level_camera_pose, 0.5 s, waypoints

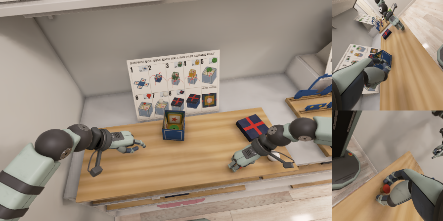R 257 682 232, 1 100 0, -96 1 -28, 33, tips 13 16 105, 20 62 105, 5 62 105, -8 34 56. L -156 552 249, 0 100 0, -85 0 -53, 0, tips 28 -66 79, 24 -92 102, 4 -33 53, -8 -32 49. Base. Camera 715, -4 79 61, 100 5 0
R564670308501600500404501472033t500500500i500500500m500500500r500500500 L461638312500600500415500447000t500500500i500500500m500500500r500500500 B500500500

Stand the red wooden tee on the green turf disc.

R564668308500600501404501471021t500508500i500494500m500492500r500500499 Lt501499500r500500501
